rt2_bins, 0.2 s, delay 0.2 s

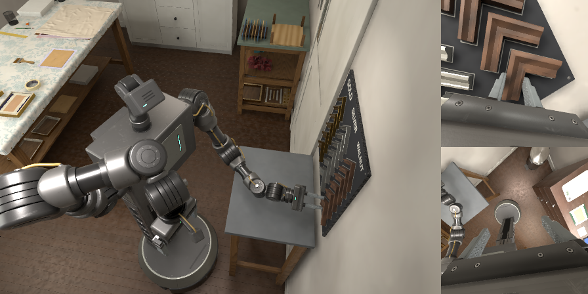R 393 -233 1476, 0 0 -100, 0 -100 0, 110. L 694 312 1050, 96 20 18, 27 -65 -71, 35. Base. Camera 643 -410 2198, -34 52 -79, 84 54 -1

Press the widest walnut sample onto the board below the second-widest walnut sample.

0 128 128 128 128 128 128 0 129 128 128 128 128 128 177 128 128 128
